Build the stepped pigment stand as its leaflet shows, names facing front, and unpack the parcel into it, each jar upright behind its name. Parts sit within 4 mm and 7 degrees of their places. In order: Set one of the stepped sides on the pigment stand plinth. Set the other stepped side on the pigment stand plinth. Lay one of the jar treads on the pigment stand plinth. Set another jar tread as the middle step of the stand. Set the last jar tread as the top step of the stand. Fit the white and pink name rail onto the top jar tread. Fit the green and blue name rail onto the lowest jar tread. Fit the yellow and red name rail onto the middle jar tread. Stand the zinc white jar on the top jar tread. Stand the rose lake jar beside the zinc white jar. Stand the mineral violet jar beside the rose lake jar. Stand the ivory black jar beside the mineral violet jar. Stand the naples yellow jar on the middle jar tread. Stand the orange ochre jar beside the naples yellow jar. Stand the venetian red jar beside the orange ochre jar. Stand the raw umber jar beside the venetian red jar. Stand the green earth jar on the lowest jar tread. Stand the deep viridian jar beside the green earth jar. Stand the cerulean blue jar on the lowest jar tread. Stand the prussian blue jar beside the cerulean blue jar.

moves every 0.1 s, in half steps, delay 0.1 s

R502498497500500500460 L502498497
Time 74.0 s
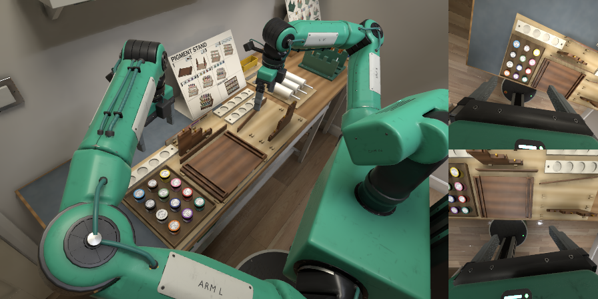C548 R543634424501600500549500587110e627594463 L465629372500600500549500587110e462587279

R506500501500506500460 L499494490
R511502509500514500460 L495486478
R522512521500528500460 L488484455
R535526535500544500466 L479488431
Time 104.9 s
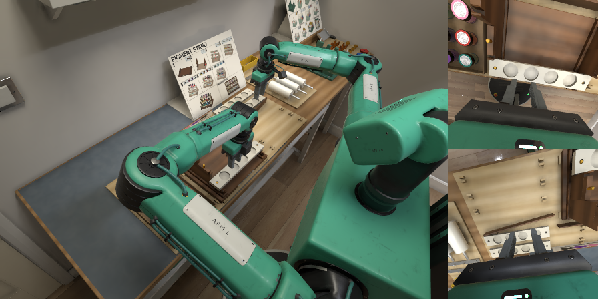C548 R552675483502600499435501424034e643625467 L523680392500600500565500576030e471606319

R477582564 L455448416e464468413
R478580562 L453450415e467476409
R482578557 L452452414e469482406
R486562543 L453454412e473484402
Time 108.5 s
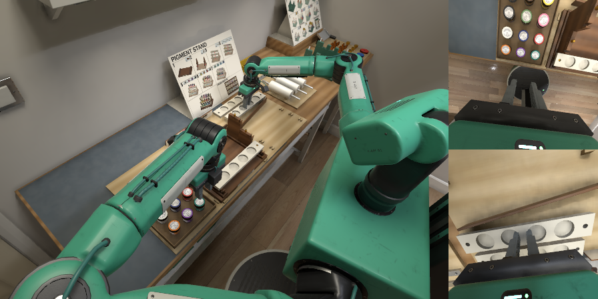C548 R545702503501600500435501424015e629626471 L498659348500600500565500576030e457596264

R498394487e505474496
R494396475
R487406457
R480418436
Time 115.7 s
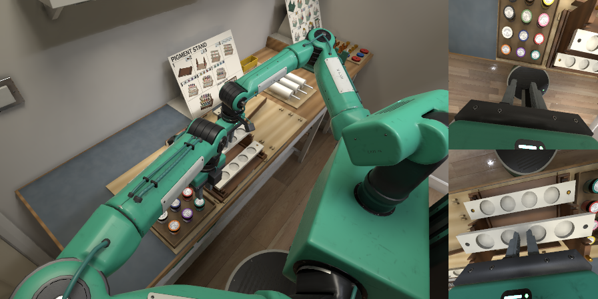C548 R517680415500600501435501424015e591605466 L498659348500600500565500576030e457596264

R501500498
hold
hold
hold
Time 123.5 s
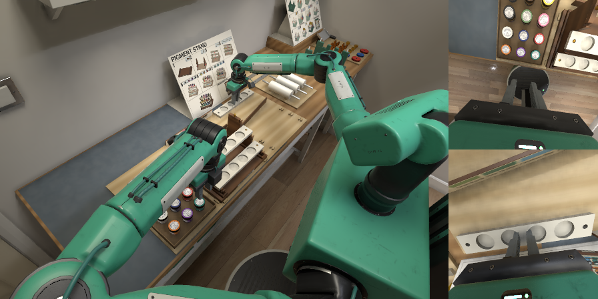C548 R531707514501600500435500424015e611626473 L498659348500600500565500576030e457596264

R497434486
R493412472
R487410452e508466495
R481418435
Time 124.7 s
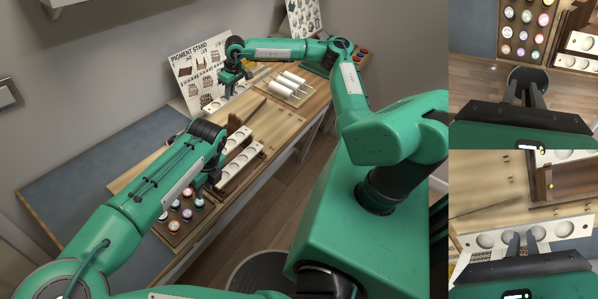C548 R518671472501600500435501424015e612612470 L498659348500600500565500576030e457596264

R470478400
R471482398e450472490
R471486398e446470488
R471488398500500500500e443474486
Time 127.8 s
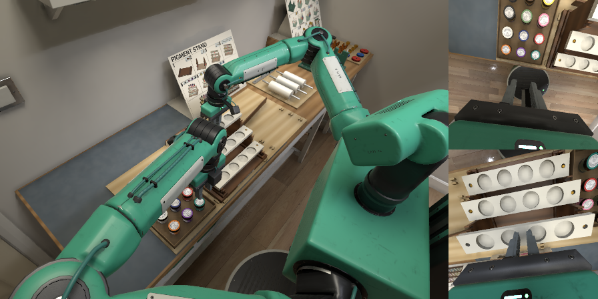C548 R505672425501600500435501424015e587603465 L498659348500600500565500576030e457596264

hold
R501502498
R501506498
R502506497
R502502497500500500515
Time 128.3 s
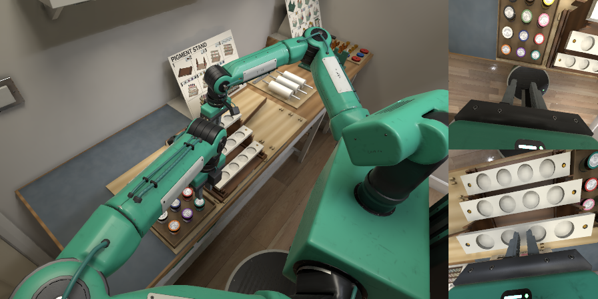C548 R504673425501600500435501424015e587604465 L498659348500600500565500576030e457596264

hold
hold
R501500498
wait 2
R500486500
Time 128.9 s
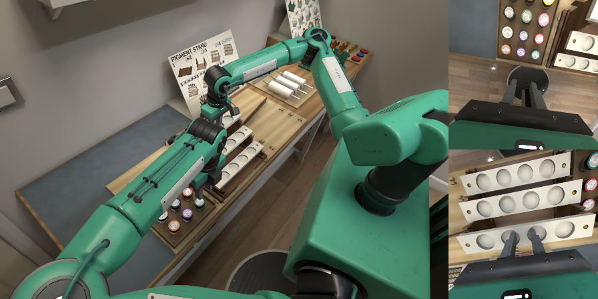C548 R505673425501600500435501424030e587604465 L498659348500600500565500576030e457596264

R498472503500496500500
R492462514500482500500
R482462526502464501493
R472478542502448501500e488500497
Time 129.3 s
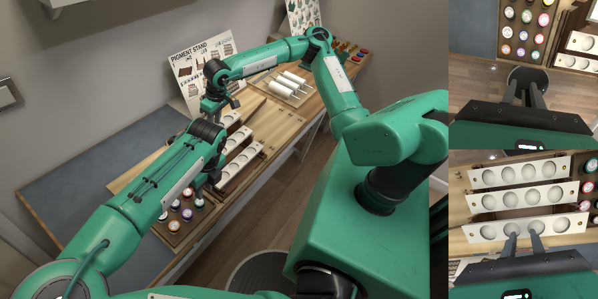C548 R502667428501600500446501416024e587603465 L498659348500600500565500576030e457596264

R467498550500438500500e482510498
R463516552500436500500
R463526552500434500500
R464532551502434501500
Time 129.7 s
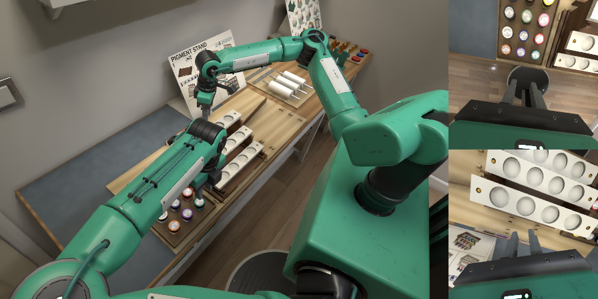C548 R494670440501600500492500400023e583607465 L498659348500600500565500576030e457596264

R467536550502436501500
R468540548500440500500
R467546546500440500500e469530497
R467550546501442503500e472528497
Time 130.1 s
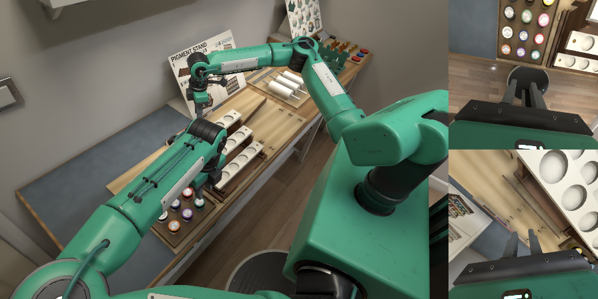C548 R487678450501600499533499406023e579612465 L498659348500600500565500576030e457596264

R470554545501444503500
R473558540502448501500
R477560533502456501500
R484552523502470501500
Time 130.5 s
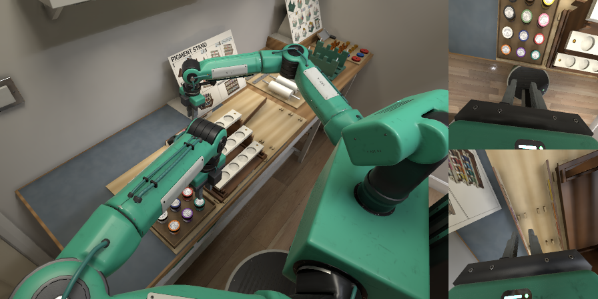C548 R480693460501600500571499429023e572621464 L498659348500600500565500576030e457596264

R493538512500484500500
R498522503500492500500
R501510498
hold
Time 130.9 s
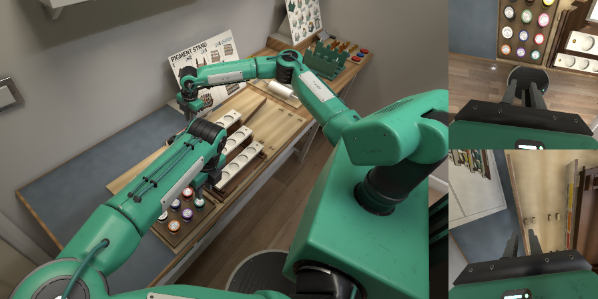C548 R479699462501600499576499436023e570625464 L498659348500600500565500576030e457596264

R501500498
hold
hold
hold
R499502497
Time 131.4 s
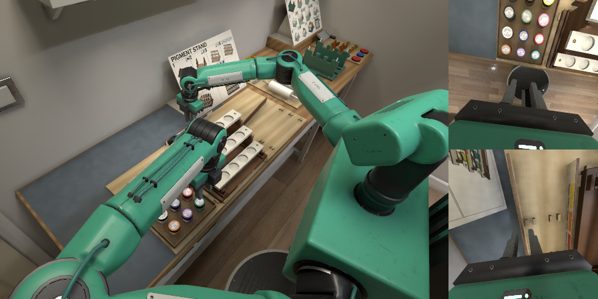C548 R479699462501600500576499435023e570625464 L498659348500600500565500576030e457596264

R499510497
R499516497
R501516498501502503500
R501512498
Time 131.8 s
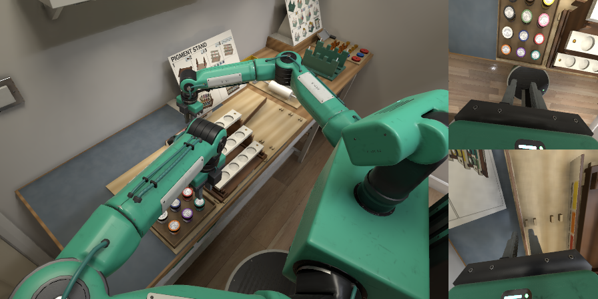C548 R479703462500600500576500435023e570626464 L498659348500600500565500576030e457596264

R504506498500500500500
R502502497
hold
R501498498500500500477
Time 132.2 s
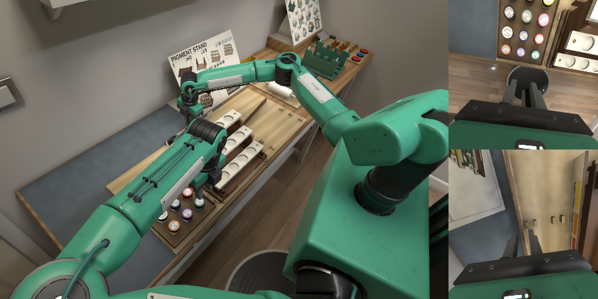C548 R479704462500600500576500435023e570627464 L498659348500600500565500576030e457596264

hold
hold
hold
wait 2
R501482498
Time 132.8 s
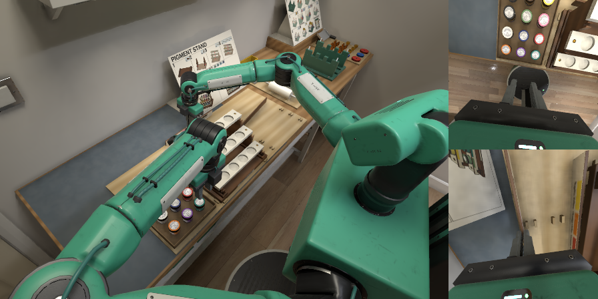C548 R479704462500600500576499435004e570627464 L498659348500600500565500576030e457596264

R502464497
R505440491
R510420483e508460498
R520410475
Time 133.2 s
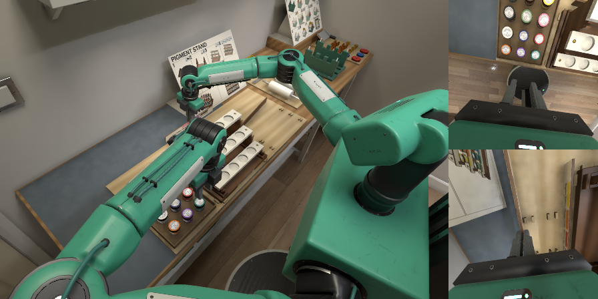C548 R480692461500600500576500435004e572621464 L498659348500600500565500576030e457596264

R527412463
R535418454
R540426447
R544432440
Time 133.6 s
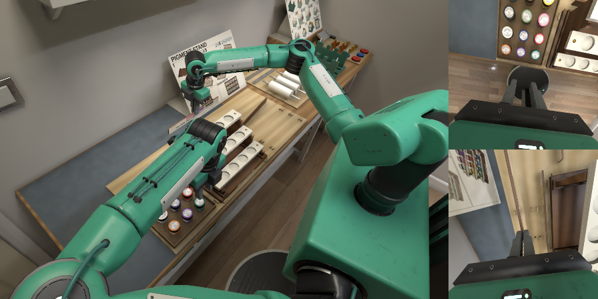C548 R487674452500600500576500435004e579613465 L498659348500600500565500576030e457596264

R548440433
R553450429e528472501
R555456426e524472499
R557466422e523480500
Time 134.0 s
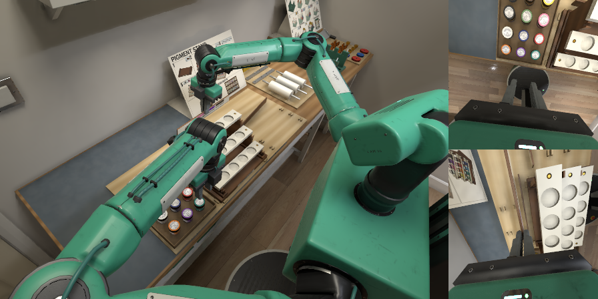C548 R496664439500600500576500435004e585608466 L498659348500600500565500576030e457596264

R557480422e519488500
R550500430
R542516443
R525528464
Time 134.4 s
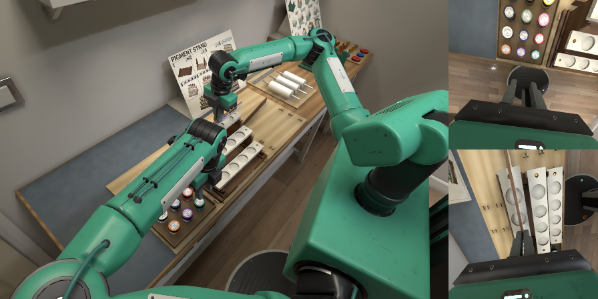C548 R508661423500600500576500435004e591605466 L498659348500600500565500576030e457596264

R510534483
R504526493
R502512497
R501502498
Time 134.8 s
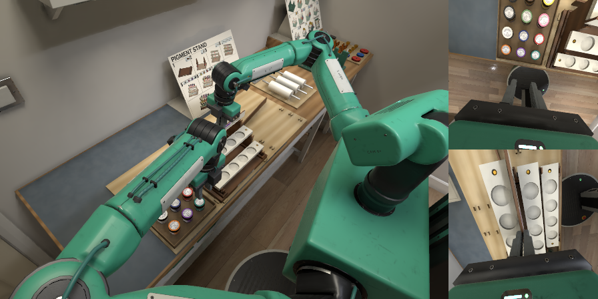C548 R510668420500600500576499435004e591607467 L498659348500600500565500576030e457596264

R501500498
hold
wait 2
R501500498
R499504497
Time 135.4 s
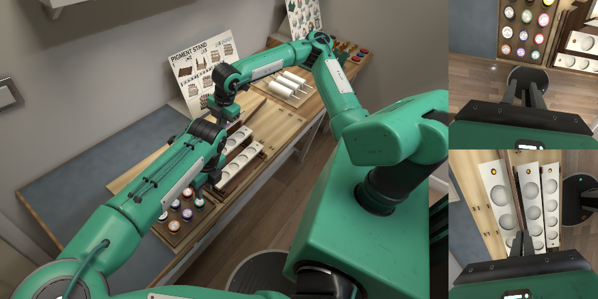C548 R510668420500600500576500435004e591608467 L498659348500600500565500576030e457596264

R499506497
R498506499
R501502498
R504502498
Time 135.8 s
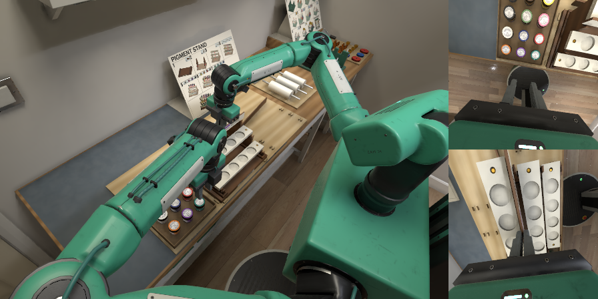C548 R510669420501600500576499435004e590608467 L498659348500600500565500576030e457596264

R505502496
hold
R502498497
R501500498
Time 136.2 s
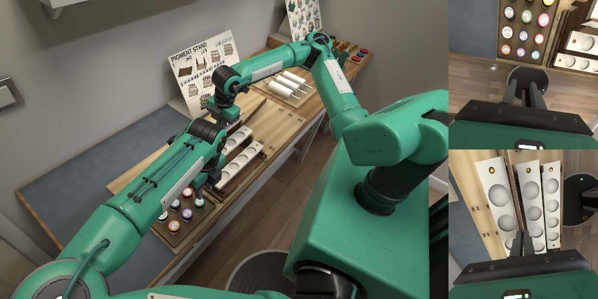C548 R510670420500600500576500435004e590608467 L498659348500600500565500576030e457596264

R501502498
R501504498
hold
R500500496
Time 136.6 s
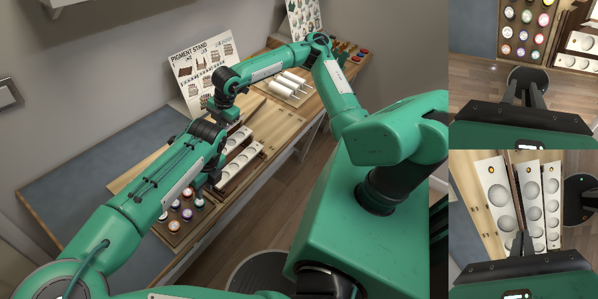C548 R510671420500600500576499435004e590609467 L498659348500600500565500576030e457596264

hold
R501498498
hold
R501502498
R501504498
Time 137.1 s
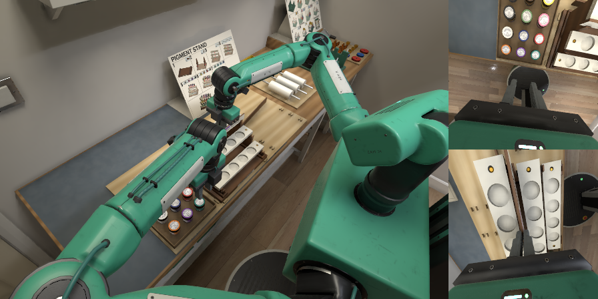C548 R510671420500600500576500435004e590609467 L498659348500600500565500576030e457596264

R501504498
R501502498500500500510
hold
R501504498
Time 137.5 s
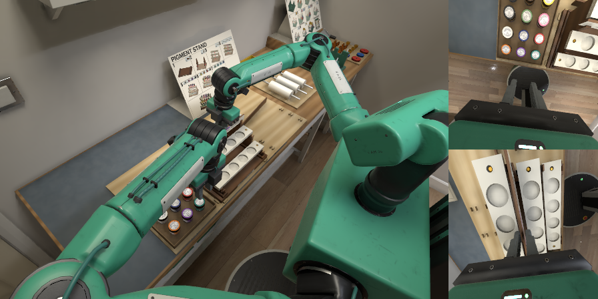C548 R510671420500600500576500435014e590609467 L498659348500600500565500576030e457596264

hold
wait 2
R503488499500502500500e499490497
R503470502500506500500e505482496
R511450513500520500500
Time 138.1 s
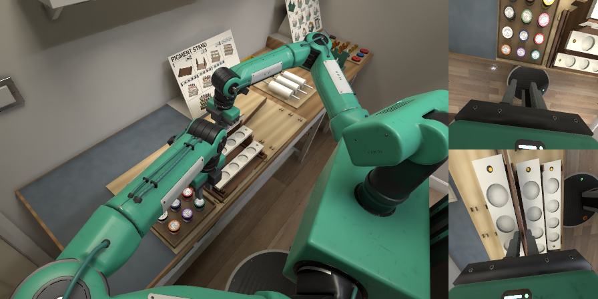C548 R510671420500600500575500434014e590608467 L498659348500600500565500576030e457596264

R520442529500538500509
R528452543500554500500
R534470551500564500500
R537488555500568500500e552502506
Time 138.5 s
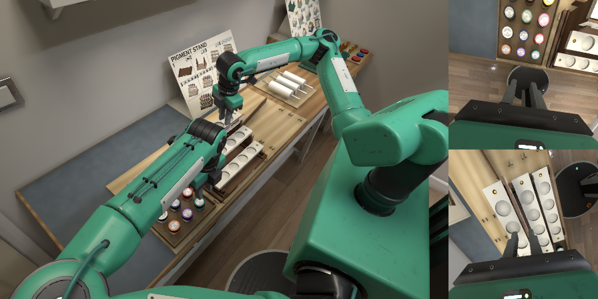C548 R514660426500600500555500417023e597605467 L498659348500600500565500576030e457596264

R537498555500570500500
R535504554500570500500
R535510554501570498500
R535514554503570499500
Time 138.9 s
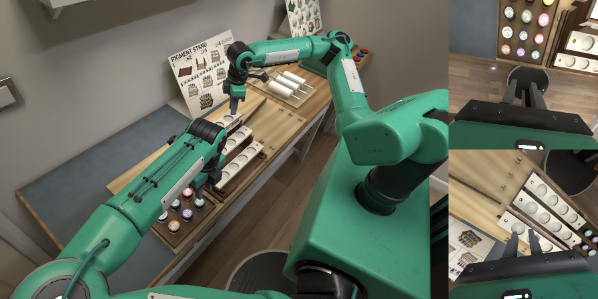C548 R522660441500600499498499400023e612608469 L498659348500600500565500576030e457596264

R535518554502570501500e544516501
R535520554500568500500
R535522554500568500500
R534524551501568498500
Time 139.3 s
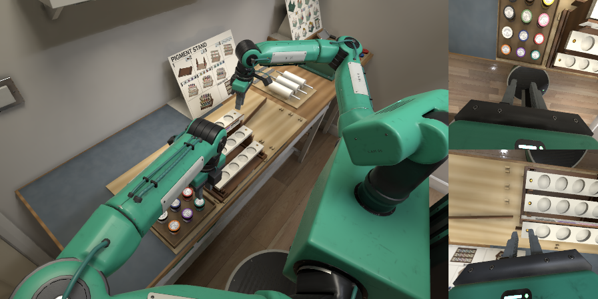C548 R530664453500600500447500415023e623613470 L498659348500600500565500576030e457596264

R534526551501568498500
R534528551500568500500
R533532553502568501500e533518497
R532532550502566501500
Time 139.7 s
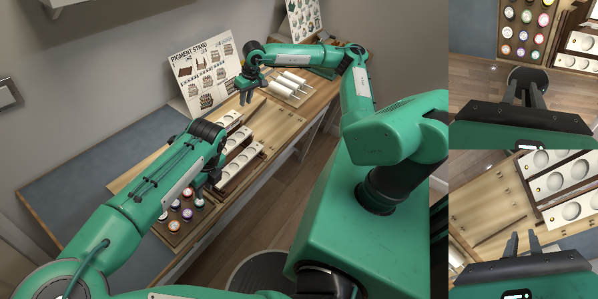C548 R536670464501600500415501448023e629618470 L498659348500600500565500576030e457596264

R532532550500564500500
R532536550500564500500
R532540550501564498500
R532542550501564498500
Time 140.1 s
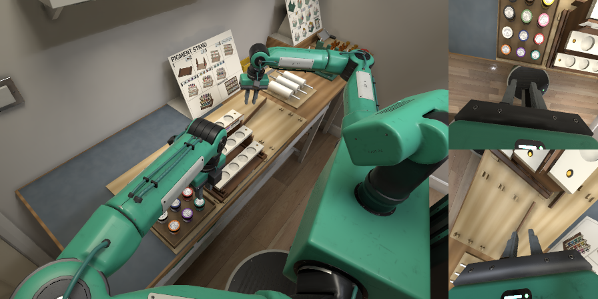C548 R543678476501600500400501496023e636623469 L498659348500600500565500576030e457596264

R532544548502562501500
R528548543502558501500
R525552539500550500500
R516548524500532500500e500502500
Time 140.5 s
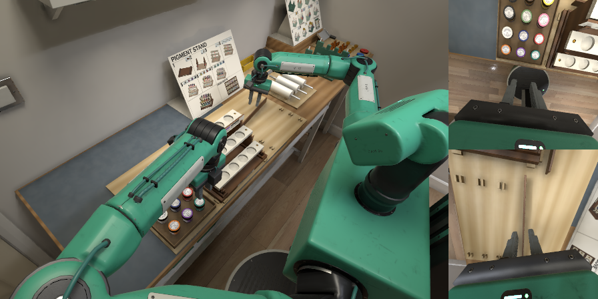C548 R551690488501600500411501546023e641628468 L498659348500600500565500576030e457596264

R508540510500514500500
R502522501502504501500
R502510497
hold
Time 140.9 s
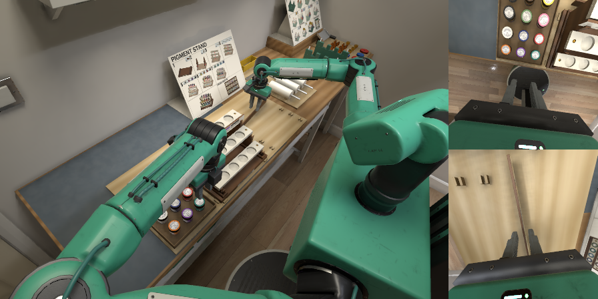C548 R552698491501600499417501556023e641628468 L498659348500600500565500576030e457596264

R501500498e493508503
hold
hold
hold
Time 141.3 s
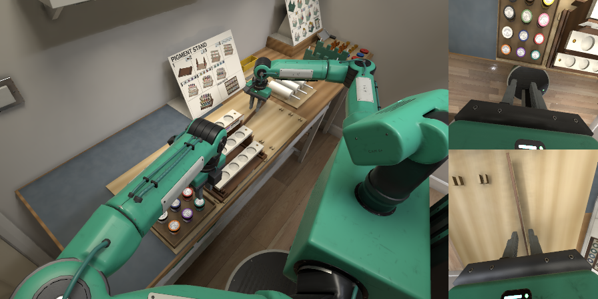C548 R552699491501600500417501556023e641630468 L498659348500600500565500576030e457596264

hold
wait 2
R500502496
R500510496
R501516498
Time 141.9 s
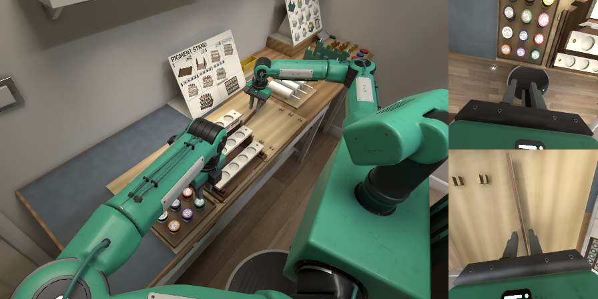C548 R552699491501600500417501556023e641630468 L498659348500600500565500576030e457596264

R501516498
R501512498
R499506497
hold
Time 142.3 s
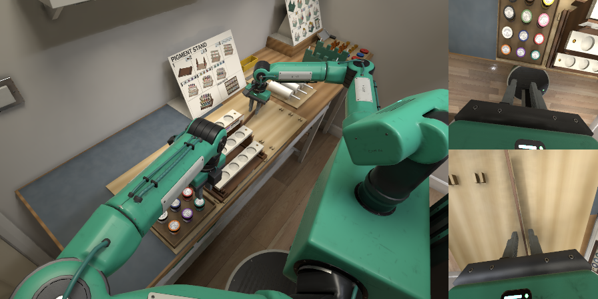C548 R552703491501600500417501556023e641630468 L498659348500600500565500576030e457596264

hold
R502496497501500498477
hold
R501498498500500500500
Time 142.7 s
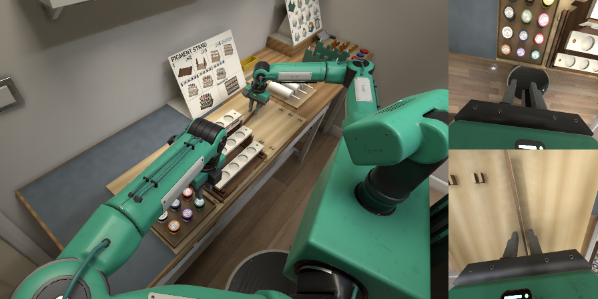C548 R552703491502600500417501556004e640630468 L498659348500600500565500576030e457596264

hold
hold
hold
R501482498
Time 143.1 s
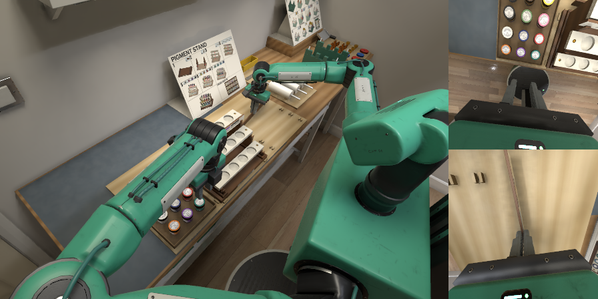C548 R552703491501600500417501556004e640630468 L498659348500600500565500576030e457596264

R501460498
R499430497
R500408496
R502394497
